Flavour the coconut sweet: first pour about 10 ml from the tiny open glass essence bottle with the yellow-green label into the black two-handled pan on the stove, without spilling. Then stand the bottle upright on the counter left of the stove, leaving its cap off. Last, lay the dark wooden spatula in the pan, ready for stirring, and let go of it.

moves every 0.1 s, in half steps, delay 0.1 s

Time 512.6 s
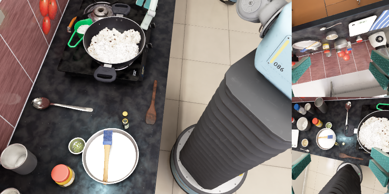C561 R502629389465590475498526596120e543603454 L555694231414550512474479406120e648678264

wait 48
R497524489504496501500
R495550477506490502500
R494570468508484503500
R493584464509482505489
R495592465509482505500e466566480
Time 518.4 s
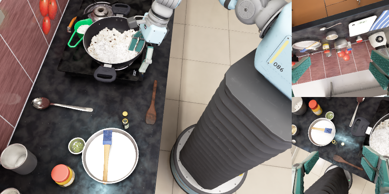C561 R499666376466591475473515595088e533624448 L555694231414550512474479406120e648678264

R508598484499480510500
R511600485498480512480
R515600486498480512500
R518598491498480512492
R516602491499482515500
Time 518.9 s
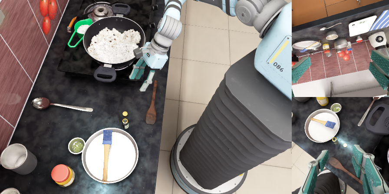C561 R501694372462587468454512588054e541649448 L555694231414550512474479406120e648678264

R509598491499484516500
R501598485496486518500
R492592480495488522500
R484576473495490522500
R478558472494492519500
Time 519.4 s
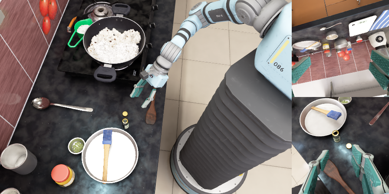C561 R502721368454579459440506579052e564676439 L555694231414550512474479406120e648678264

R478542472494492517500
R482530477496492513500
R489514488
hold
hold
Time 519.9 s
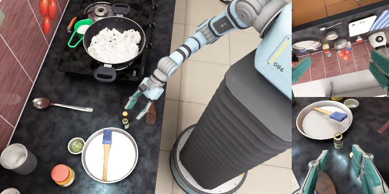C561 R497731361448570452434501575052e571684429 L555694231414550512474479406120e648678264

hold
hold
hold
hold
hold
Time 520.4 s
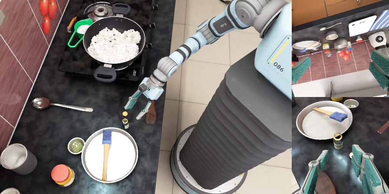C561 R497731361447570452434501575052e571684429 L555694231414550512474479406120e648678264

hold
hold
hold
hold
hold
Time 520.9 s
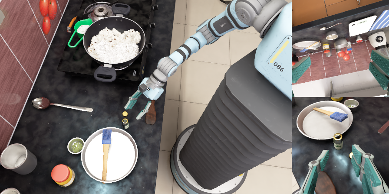C561 R497731361447570452434501575052e571684429 L555694231414550512474479406120e648678264

hold
hold
R494506494497498503500
R488512485496496507500
R482516477493496508500
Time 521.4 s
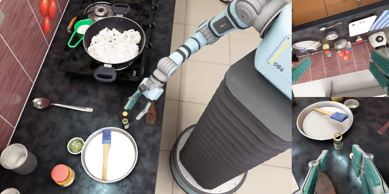C561 R496732361447570451433501574052e571685429 L555694231414550512474479406120e648678264

R477522473492496510500
R479524474494496511500
R480520477495496509500
R481518481
R484518484
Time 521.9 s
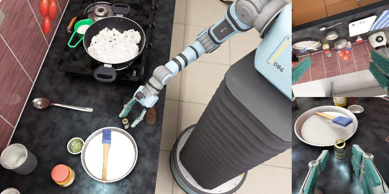C561 R491738354444562445430500571052e570688420 L555694231414550512474479406120e648678264

R487514487
R491508491
R495504496
hold
hold
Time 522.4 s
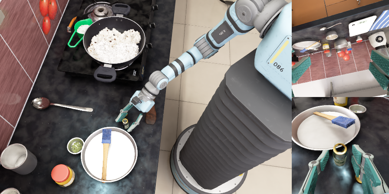C561 R487741351444562445430500571052e568690415 L555694231414550512474479406120e648678264

hold
hold
hold
hold
hold
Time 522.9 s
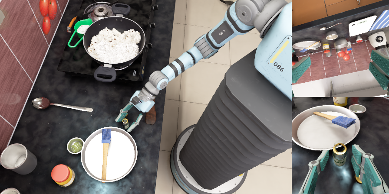C561 R487741351444562445430500571052e568690415 L555694231414550512474479406120e648678264

hold
hold
hold
hold
hold
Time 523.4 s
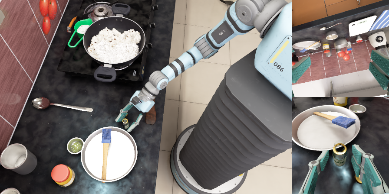C561 R487741351444562445430500571052e568690415 L555694231414550512474479406120e648678264

hold
hold
hold
hold
R500500500500500500460
R500500500500500500460
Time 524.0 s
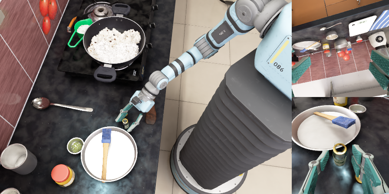C561 R487741351444562445430500571052e568690415 L555694231414550512474479406120e648678264

R500500500500500500460
R500500500500500500465
hold
hold
hold
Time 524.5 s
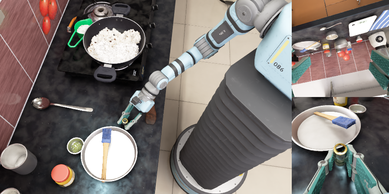C561 R487741351444562445430500571025e568690415 L555694231414550512474479406120e648678264

R502492501500496500500
R502482501502492501500
R501468503506486502500
R501454504509478503500
R502446507509472503500
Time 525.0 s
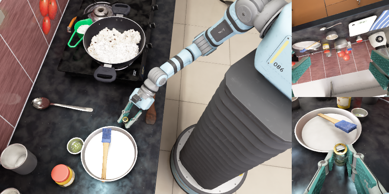C561 R488736352447563443425497566025e567689417 L555694231414550512474479406120e648678264

R506442508511468504500
R508442509511466504500
R509444511511464504500
R510450514511464504500
R509454518512464502500
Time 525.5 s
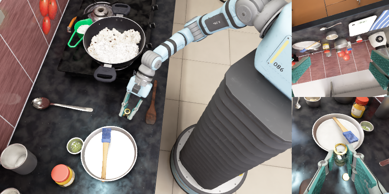C561 R490721354463568437409487539025e558680429 L555694231414550512474479406120e648678264

R508454520512464502500
R508454521514464503500
R506456525514464503500
R508456528514464503500
R506456532516464503500
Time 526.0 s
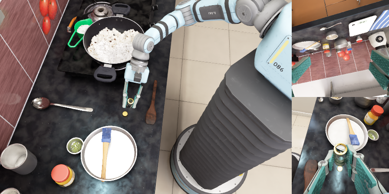C561 R492709361482576437402482506025e547668437 L555694231414550512474479406120e648678264

R506458534516464503500
R504458537514464503500
R502458539514466503500
R503458541516466503500
R503460541515464505500
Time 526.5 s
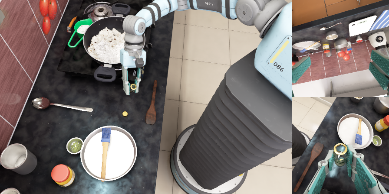C561 R493697370498584445406480472025e539654443 L555694231414550512474479406120e648678264

R503464543515464505500
R502466545515466505500
R502470545515466507500
R502472545515466507500
R502476545515466507500
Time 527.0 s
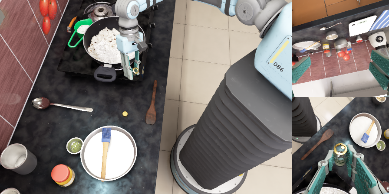C561 R494687383509591460424480439025e534641445 L555694231414550512474479406120e648678264

R501480547516466508500
R501486547517466506500
R499488546517466506500
R499492546517468506500
R498494544518468508500
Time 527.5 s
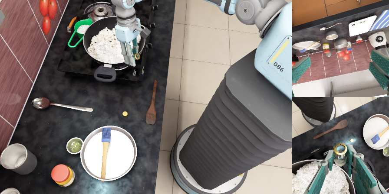C561 R494684394513596475445486417025e533638445 L555694231414550512474479406120e648678264

R498496544518468508500
R498498544519468506500
R496500543519468506500
R492502542519468506500
R492504542521468507500
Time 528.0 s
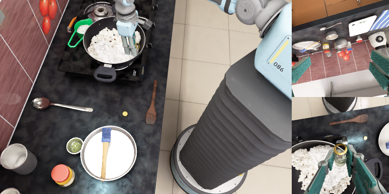C561 R493683406511599495473498404025e533636446 L555694231414550512474479406120e648678264

R491506539523468508500
R489506539523470508500
R487506538521470507500
R486506535522470509500
R482506534522470509500
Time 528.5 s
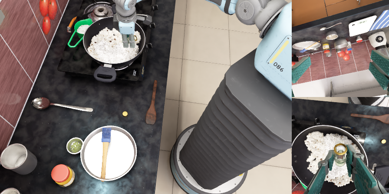C561 R490685416503599516502516401025e533637445 L555694231414550512474479406120e648678264

R480506534523472508500
R481506532522472509500
R479506531523472512500
R477504530524472510500
R476504528524472510500
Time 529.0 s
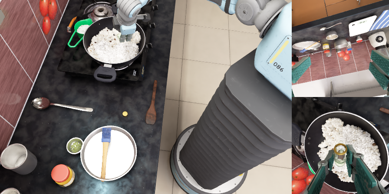C561 R484687425487593535525538411025e534637447 L555694231414550512474479406120e648678264

R474504527525474513500
R473502525525476515500
R473502525525474515500
R473500525525474513500
R473498523525476515500
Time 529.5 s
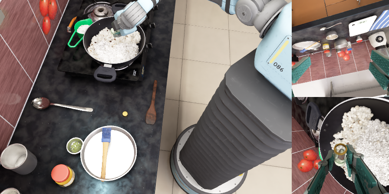C561 R477688433467580550539560430025e536639448 L555694231414550512474479406120e648678264

R477498520521480513500
R480500516519482513500
R483498513515486511500
R486498510511488510500
R492498506509492505500
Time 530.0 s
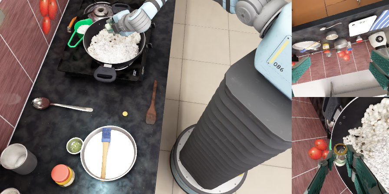C561 R471687438450566557542575449025e538638450 L555694231414550512474479406120e648678264

hold
hold
hold
hold
hold
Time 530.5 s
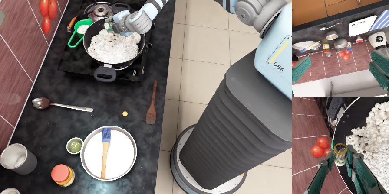C561 R470687438448563557542577453025e539638450 L555694231414550512474479406120e648678264

hold
hold
hold
R500500500493508508500
R500500500487516515500
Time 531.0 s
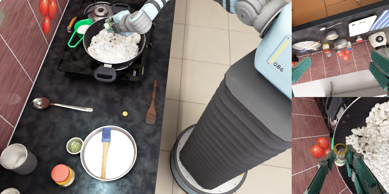C561 R470687438448563557541577452025e539638450 L555694231414550512474479406120e648678264

R500498500481522519500
R500498500477526524500
R502500501480526523500
R502500501483522520500
R500500500484520518500
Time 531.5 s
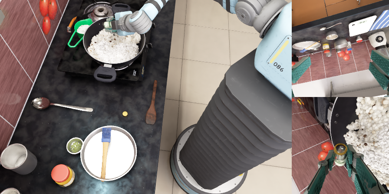C561 R470688438448563557513572432025e539638450 L555694231414550512474479406120e648678264

R500500500484520518500
R500498500484518516500
R500498500487514515500
R502500501487514513500
R502500501490514511500
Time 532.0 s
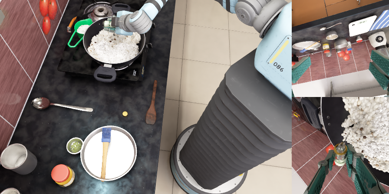C561 R470687438447563557490562422025e538637450 L555694231414550512474479406120e648678264

R501498498491512509500
R500498500493510508500
R500500500493508508500
R500500500494506506500
hold
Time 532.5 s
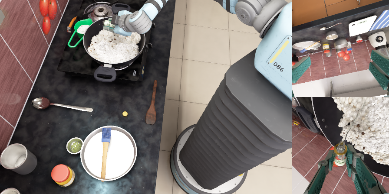C561 R470687438448563557477554419025e538638450 L555694231414550512474479406120e648678264

hold
hold
hold
hold
hold
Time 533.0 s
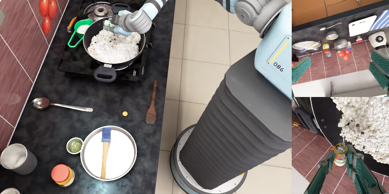C561 R470687438448564557476553419025e538637450 L555694231414550512474479406120e648678264

hold
hold
hold
R500500500509488491500
R500500500522474478500
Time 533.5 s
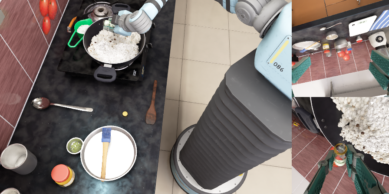C561 R470687438448564557478554419025e538637450 L555694231414550512474479406120e648678264

R500500500533462465500
R502498501540452456500
R502498501542448455500
R503500499537454458500
R509500492513480468500
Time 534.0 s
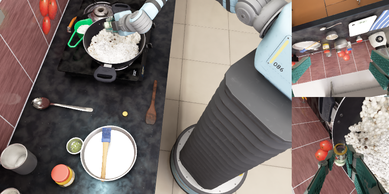C561 R470687438448564557532576444025e538636450 L555694231414550512474479406120e648678264

R515498486489508482500
R518498483478520484500
R523498480475522485500
R524498478475524487500
R524498478475526487500
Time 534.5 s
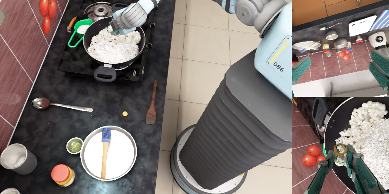C561 R475687434465578551540562432025e537637449 L555694231414550512474479406120e648678264

R524496478474526489500
R522496478476526490500
R523496476476526490500
R521496473476528490500
R522494472477528492500
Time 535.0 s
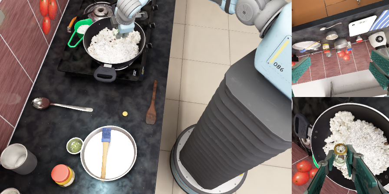C561 R481686428484591537526540412025e535637447 L555694231414550512474479406120e648678264

R520494471477530492500
R518494470477530492500
R516494470477530492500
R515494469479530493500
R513492466478530495500
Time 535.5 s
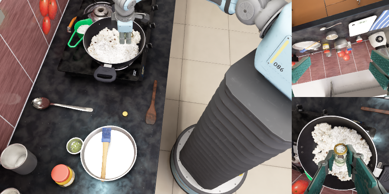C561 R486684419498598519502519402025e533637446 L555694231414550512474479406120e648678264

R511494466478530495500
R512494464478530495500
R510494463478532495500
R509496461479532493500
R505498460479532493500
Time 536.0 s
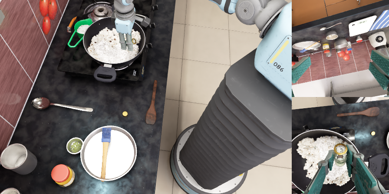C561 R489683410506600500475501403025e533635446 L555694231414550512474479406120e648678264

R503498459480532496500
R503500459482532496500
R504502457481532494500
R504504457481532494500
R502506456483532494500
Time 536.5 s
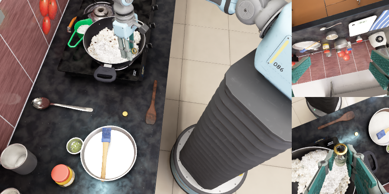C561 R490683398508598480447487416025e533636445 L555694231414550512474479406120e648678264

R502510456483532494500
R503514454483532494500
R503518454483534494500
R503522454484534492500
R504524455484532492500
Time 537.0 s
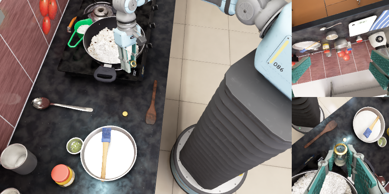C561 R491687385505593462421480441025e534641445 L555694231414550512474479406120e648678264

R504530455485532493500
R506534456485534495500
R506536456485534495500
R507538460485534495500
R509542461483534494500
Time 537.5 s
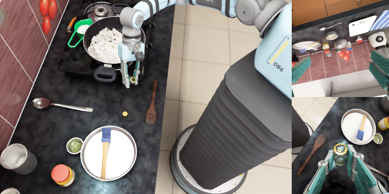C561 R493697373497586450406480471025e538650444 L555694231414550512474479406120e648678264

R510544463485532495500
R511544466485532495500
R511544468485534495500
R510546470484534497500
R509544473484534499500
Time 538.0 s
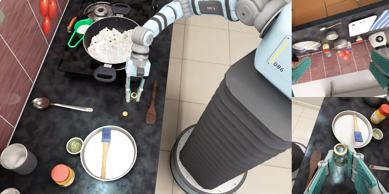C561 R495708364485580441402483501025e544661442 L555694231414550512474479406120e648678264

R509542478484534499500
R509542480485534499500
R508542484486534497500
R506540489486532497500
R507540492487530500500
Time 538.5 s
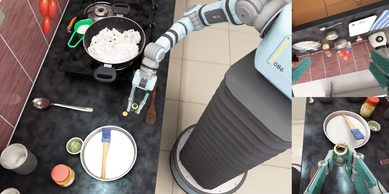C561 R497720358468571437407487533025e556674437 L555694231414550512474479406120e648678264

R506540496489528501500
R503536497490526499500
R504536499490526499500
R504536499492522499500
R504534499492520499500
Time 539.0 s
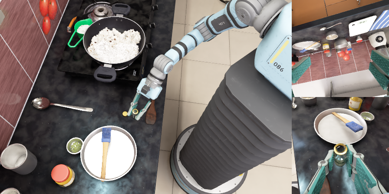C561 R498730357453565440418493556025e568683431 L555694231414550512474479406120e648678264

R504532499494518498500
R504528501496516499500
R502526501496514499500
R503522499496512499500
R503518499496508499500
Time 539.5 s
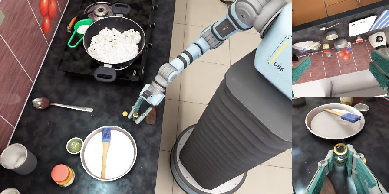C561 R498738356445562444427498568025e575687425 L555694231414550512474479406120e648678264

R504514501496506499500
R502510501498504499500
hold
hold
hold
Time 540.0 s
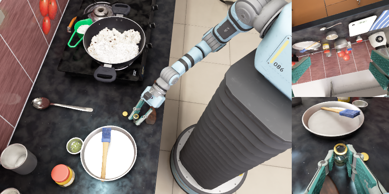C561 R499741356444561445430500571025e577688423 L555694231414550512474479406120e648678264

hold
hold
hold
hold
hold
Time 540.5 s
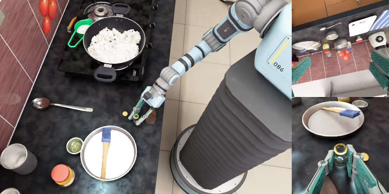C561 R499741356444561445430500571025e577688423 L555694231414550512474479406120e648678264

hold
hold
hold
hold
hold
